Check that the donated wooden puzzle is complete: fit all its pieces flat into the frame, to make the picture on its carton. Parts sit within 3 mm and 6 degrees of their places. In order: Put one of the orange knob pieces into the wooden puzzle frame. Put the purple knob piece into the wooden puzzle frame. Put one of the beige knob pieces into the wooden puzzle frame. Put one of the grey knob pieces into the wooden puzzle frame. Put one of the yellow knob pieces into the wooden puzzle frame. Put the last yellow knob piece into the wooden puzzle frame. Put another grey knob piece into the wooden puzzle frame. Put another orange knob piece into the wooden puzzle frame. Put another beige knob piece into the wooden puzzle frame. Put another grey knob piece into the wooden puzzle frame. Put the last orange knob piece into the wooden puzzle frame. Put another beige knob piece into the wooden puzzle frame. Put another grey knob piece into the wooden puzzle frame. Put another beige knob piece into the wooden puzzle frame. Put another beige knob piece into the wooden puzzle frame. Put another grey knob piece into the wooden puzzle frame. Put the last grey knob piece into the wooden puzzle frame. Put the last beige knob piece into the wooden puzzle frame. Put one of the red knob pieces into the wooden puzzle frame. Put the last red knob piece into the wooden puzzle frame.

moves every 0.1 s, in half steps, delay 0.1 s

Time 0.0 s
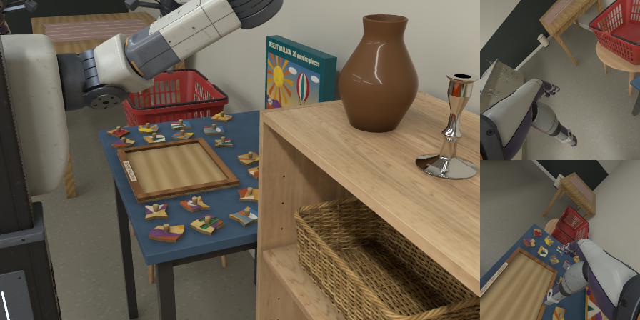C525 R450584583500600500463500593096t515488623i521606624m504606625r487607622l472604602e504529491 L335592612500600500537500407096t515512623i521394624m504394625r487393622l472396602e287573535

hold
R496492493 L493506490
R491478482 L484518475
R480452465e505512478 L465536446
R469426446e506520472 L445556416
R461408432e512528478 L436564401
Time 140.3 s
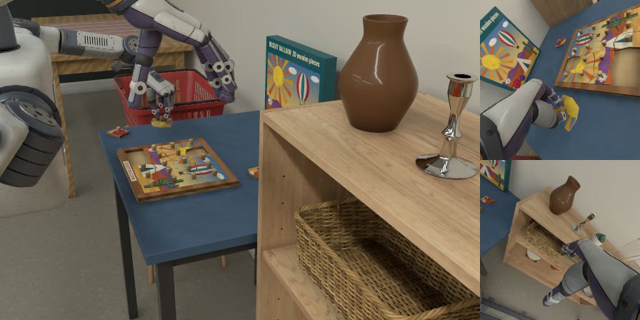C525 R481551412500600500593500538096t515488623i521606624m504606625r487607622l472604602e408532344 L441637628500600500411500545000t515463624i516440625m507456566r490459558l479460553e352572603

L587500395498606501500e628538524
L584500402500618500500m500499499r499499499l500499499
L575504410500614500500
L565508420498606501500
L549518439498586501500
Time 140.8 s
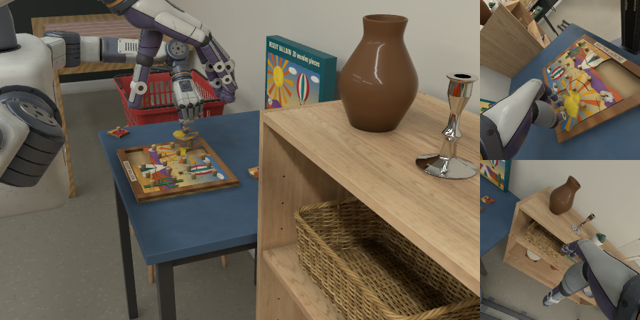C525 R481551413500600500593500538096t515488623i521606624m504606625r487607622l472604602e408532344 L461637604500600501471499596001t515463624i516440625m507455563r490458556l478458551e380580607

L531528460498562501500
L516534480500536500500
L505530492e523506495
L500520500
hold
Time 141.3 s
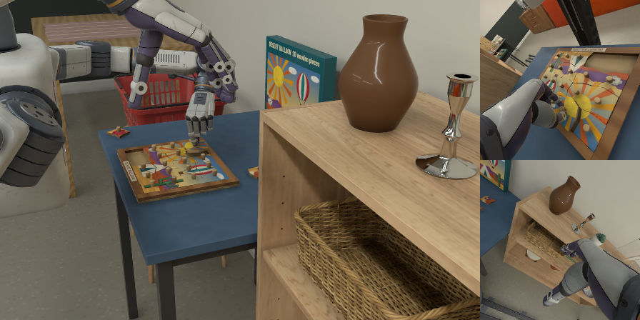C525 R481551413500600500593500538096t515488623i521606624m504606625r487607622l472604602e408532344 L468643595500600500517500599001t515463624i516440625m507455563r490458556l478458551e398585604

L500502500
hold
hold
L501500502500496500500
L502502503500492500500
L502508503500492500500
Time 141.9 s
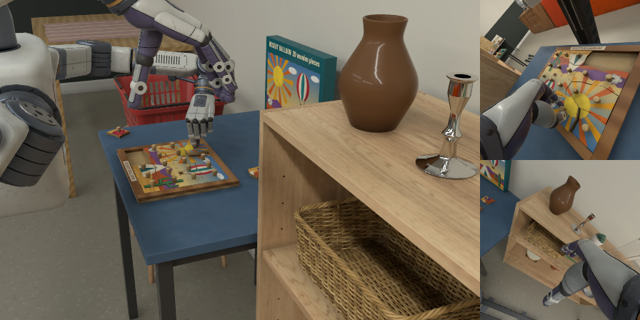C525 R481551413500600500593500538096t515488623i521606624m504606625r487607622l472604602e408532344 L468644595500600500516500599001t515463624i516440625m507455563r490458556l478458551e398585604

L501512502
L500514500
L502512499
L500510500
L500508500
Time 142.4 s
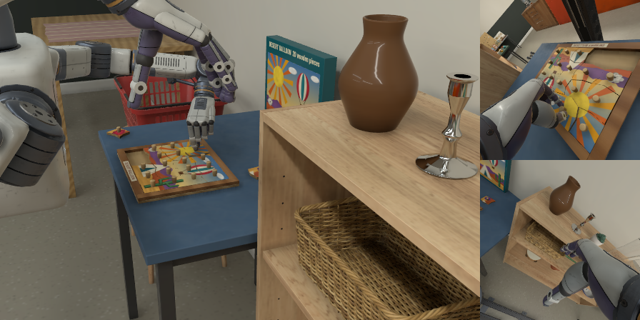C525 R481551413500600500593500538096t515488623i521606624m504606625r487607622l472604602e408532344 L469647596500600500513500599001t515463624i516440625m507455563r490458556l478458551e398586604

L500506500
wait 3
L500500500t500496499i500504499
L500498500t500499500i500501500
Lt500502500i500498500
Lt500504500i500496500
L500498500t500510500i500492500m500500502r500501502l500501501
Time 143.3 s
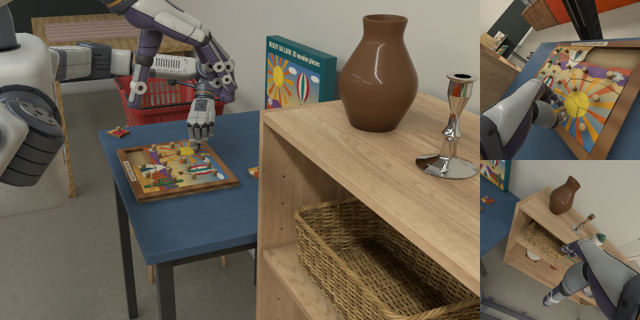C525 R481551413500600500593500538096t515488623i521606624m504606625r487607622l472604602e408532344 L469647596500600500513500599003t515465625i516438625m507455563r490458556l478458551e398586604

L500494500i499494500m500503504r501503503l501503503
L500482500t500505500i499498500m499500506r500501506l500501504
L502468499m499500506r500501504l501501503
L515456490500498500500i500501500m500500505r500500503l501501505
L535456480500494500500m500500505r500500502
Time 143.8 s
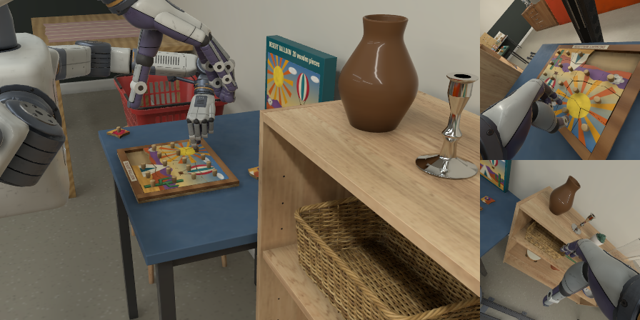C525 R481551413500600500593500538096t515488623i521606624m504606625r487607622l472604602e408532344 L469643596500600500513500599014t515474625i515432625m506456570r490460562l478460555e398585604

L565464460500490500500m500500503r500500502l500500504
L590476444500486500500m500500502r500500502l500500502e571494480
L605488434500484500500r500500502
L609494433500482500500r500500502
L609498433500482500500
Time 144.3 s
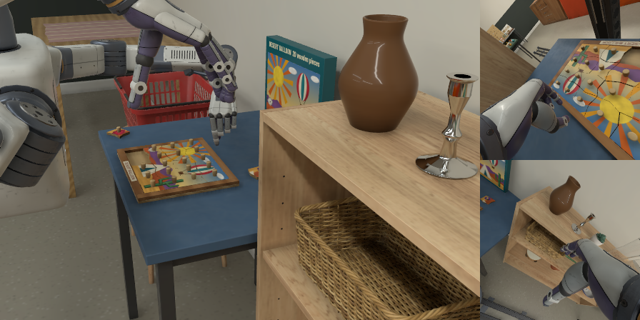C525 R481551413500600500593500538096t515488623i521606624m504606625r487607622l472604602e408532344 L487637585500600500503500600014t515474625i515433625m507457574r490460565l479461560e410584601

L609502433500484500500
L600516437502484499500
L592530443501486497500e574508445
L568538458501488497500
L545534473
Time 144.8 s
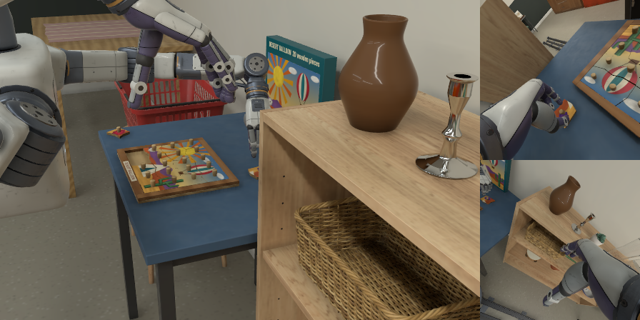C525 R481551413500600500593500538096t515488623i521606624m504606625r487607622l472604602e408532344 L511640570500600500490500600014t515474625i515433625m507457574r490460566l479461560e431586589

L520524487500496500500
hold
hold
hold
hold
L501516502t500494500i500504500
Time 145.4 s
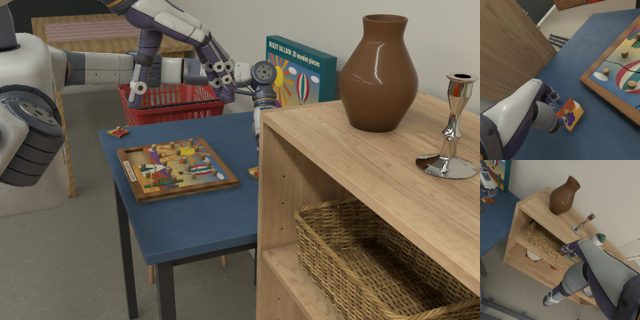C525 R481551413500600500593500538096t515488623i521606624m504606625r487607622l472604602e408532344 L515644568500600500488500599014t515474625i515433625m507457574r490460566l479461560e436588584

L501532502
L500534500t500494500i500504500
L500522500t500495500i501505500
L500508500t500495500
L500504500t500495500i501505500
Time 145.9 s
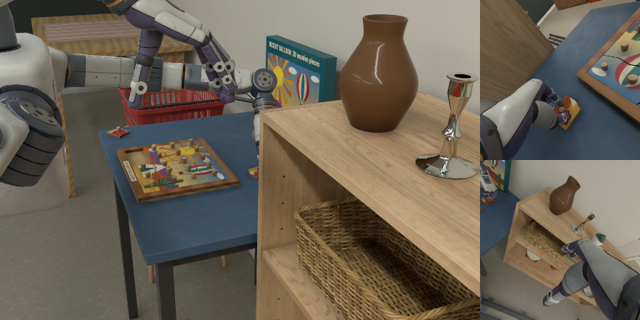C525 R481551413500600500593500538096t515488623i521606624m504606625r487607622l472604602e408532344 L515649568500600500488500599003t515466625i516439625m507457574r490460566l479461560e437590583

Lt500499500i500505500
Lt500496499i500503499
Lt501491497i501507497m500500497r500500498l500499498
L500500500t501490496i501507497r500500497l501500497
L500488500t501490497i501509498m500500497r500500497l501499497
L496474501m500500497r500500497l501499497
